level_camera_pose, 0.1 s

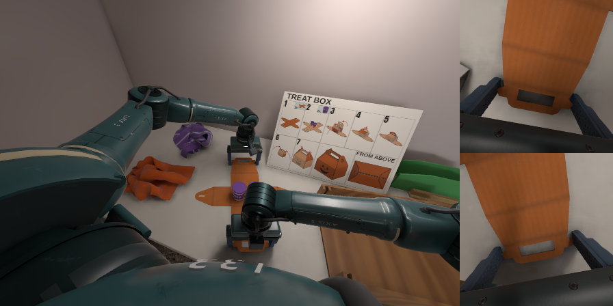R 59 499 180, 0 100 0, 100 0 1, 105. L 58 499 497, 0 100 1, -100 0 0, 105. Base. Camera 511, 0 67 74, 100 0 0
R515625295500600500600500501105 L514625374500600501400500500105 B500500500

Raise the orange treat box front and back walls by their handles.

R515623295500600496600500501102 L514624374500600505400500500102
